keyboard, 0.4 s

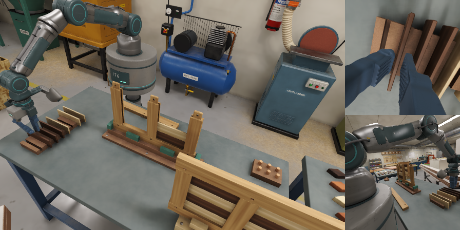R -568 689 674, 0 100 0, 43 0 90, 14. Base. Camera 1535, 7 63 78, 99 -10 0

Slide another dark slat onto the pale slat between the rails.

> d17 f36 s7
